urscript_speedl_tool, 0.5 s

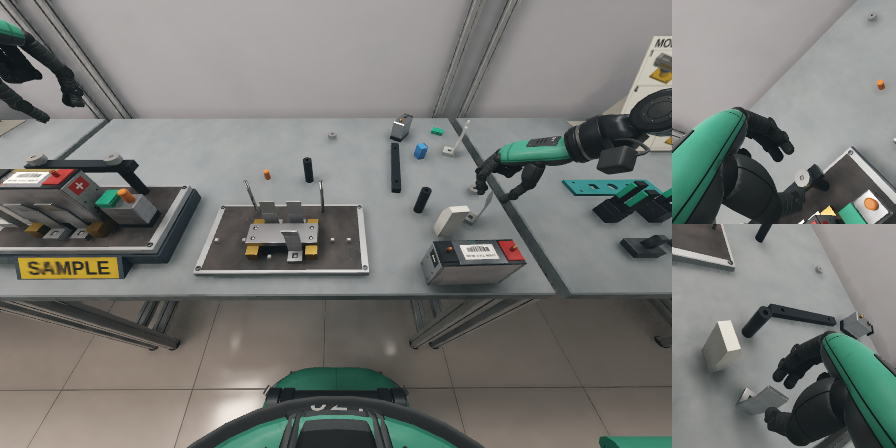R 336 334 345, 1 100 0, -72 1 69, 27, tips 15 26 124, 23 68 125, 6 68 125, -10 40 66, -22 39 59. L -436 161 358, 0 100 0, -17 0 -98, 36, tips 15 -21 124, 24 -72 125, 7 -72 126, -10 -40 66, -22 -39 59. Base. Head 0 45. Camera 435, 0 79 61, 100 0 0

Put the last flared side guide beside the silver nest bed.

speedl(in_tool([-0.001, -0.005, 0.071, 0.00, 0.00, 0.00]), a=5) # right
rq_move(184) # right
set_thumb([0.000, 0.000, 0.000]) # right
set_index([0.000, 0.000, 0.000]) # right
set_middle([0.000, 0.000, 0.000]) # right
set_ring([0.000, 0.000, 0.000]) # right
set_little([0.000, 0.000, 0.000]) # right
speedl(in_tool([0.000, 0.000, 0.000, 0.00, 0.00, 0.00]), a=5) # left
rq_move(158) # left
set_thumb([0.000, 0.000, 0.000]) # left
set_index([0.000, 0.000, 0.000]) # left
set_middle([0.000, 0.000, 0.000]) # left
set_ring([0.000, 0.000, 0.000]) # left
set_little([0.000, 0.000, 0.000]) # left
set_base([0.000, 0.000, 0.000])
set_head([0.00, 0.00])
